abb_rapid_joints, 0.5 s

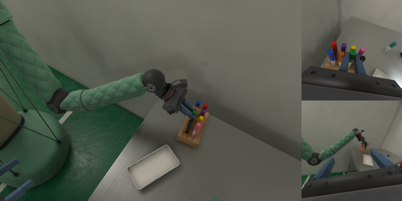R joints 4 33 2 131 -81 59 -64, 598 -192 247, 33 94 -7, 88 -28 38, 110. L joints 33 -11 15 97 -5 -71 165, 978 289 147, 83 3 -55, 3 -100 0, 16. Torso joints 685. Camera 1003 -213 990, -20 49 -85, 90 44 4
T_ROB_R: MoveAbsJ [3.7,33.3,1.5,130.8,-80.9,58.7,-64.2], vmax, fine, tool0;
T_ROB_R: g_MoveTo 110.0;
T_ROB_L: MoveAbsJ [33.0,-10.6,15.2,96.8,-4.8,-70.5,164.5], vmax, fine, tool0;
T_ROB_L: g_MoveTo 16.1;
Set_torso [685.2];

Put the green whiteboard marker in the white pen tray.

T_ROB_R: MoveAbsJ [3.6,33.3,1.6,130.8,-80.9,58.7,-64.3], vmax, fine, tool0;
T_ROB_L: MoveAbsJ [36.8,-10.5,14.8,98.8,-6.0,-76.1,164.9], vmax, fine, tool0;
T_ROB_L: g_MoveTo 0.0;
